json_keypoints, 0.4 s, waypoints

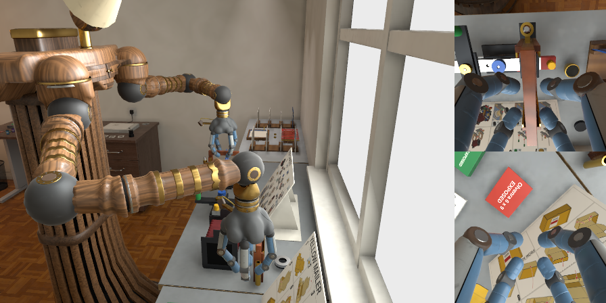R 657 -460 240, 0 0 -100, 100 -1 0, 36, tips 0 -28 179, 28 0 179, 0 28 179, -28 0 179. L 472 337 266, 0 1 -100, -68 73 1, 46, tips 0 33 179, 33 0 178, 0 -33 179, -33 0 179. Base. Camera 724 -1199 835, -14 93 -34, 99 14 -2
{"right": {"points": [657.1, -459.7, 359.9, 629.3, -459.8, 239.8, 685.6, -460.2, 240.0], "thumb": [0.0, -27.5, 179.4], "index": [28.0, 0.4, 179.0], "middle": [-0.1, 28.3, 179.3], "ring": [-27.9, 0.1, 178.8]}, "left": {"points": [472.7, 335.7, 385.6, 450.0, 361.5, 266.0, 494.7, 313.0, 265.2], "thumb": [0.0, 32.9, 179.2], "index": [32.7, -0.1, 178.3], "middle": [0.0, -32.7, 178.8], "ring": [-32.8, 0.3, 178.7]}, "base": [0.0, 0.0, 0.000]}

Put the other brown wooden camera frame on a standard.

{"right": {"points": [656.9, -459.8, 360.0, 629.1, -459.9, 239.9, 685.4, -460.2, 240.1], "thumb": [0.0, -27.6, 179.4], "index": [28.6, 0.4, 179.0], "middle": [-0.1, 28.2, 179.3], "ring": [-28.0, 0.2, 178.8]}, "left": {"points": [474.4, 330.9, 420.2, 451.6, 356.8, 300.6, 496.6, 308.1, 299.9], "thumb": [0.0, 32.8, 179.2], "index": [32.5, 0.1, 178.4], "middle": [0.6, -32.5, 178.8], "ring": [-32.2, 0.0, 178.2]}, "base": [0.0, 0.1, 0.000]}
